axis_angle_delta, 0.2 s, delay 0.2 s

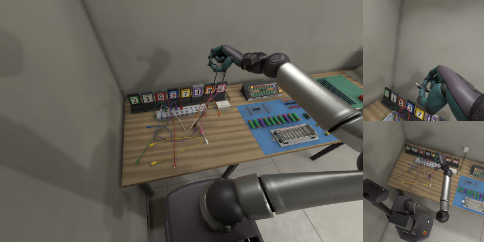R 536 -86 426, 35 63 -69, 83 14 55, 1, tips 20 34 107, 19 56 108, 7 45 62, -10 43 55, -22 42 51. Base. Camera 14 137 762, 60 -12 -79, -19 -98 0

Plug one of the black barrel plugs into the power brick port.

position: -0.6 -1.9 11.7; rotation: 0.20 -0.65 0.74 17.9; gripper: 0.0; thumb: 0.2 2.2 -1.4; index: 0.5 -2.0 -1.5; middle: 0.0 0.0 0.0; ring: 0.0 -0.1 0.0; little: 0.0 0.0 0.0
base: 0.0 0.0 0.0
